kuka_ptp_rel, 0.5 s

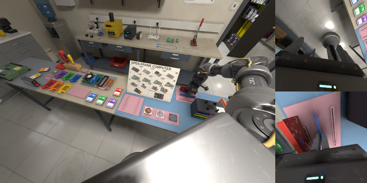R joints 81 68 -122 67 -51 11 44, 420 -661 36, 0 0 -100, -77 64 0, 6. L joints -30 139 34 102 -73 38 136, 478 416 438, 0 0 -100, 0 -100 0, 110. Torso joints 872. Base. Camera 121 -30 703, 59 -25 -77, -39 -92 0

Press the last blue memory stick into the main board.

R: PTP_REL {A1 5.10, A2 2.65, A3 0.90, A4 3.76, A5 -5.42, A6 -1.88, A7 -0.65}
R: GRIP(0.0)
L: PTP_REL {A1 0.19, A2 -0.20, A3 -0.05, A4 0.21, A5 -0.05, A6 -0.07, A7 0.00}
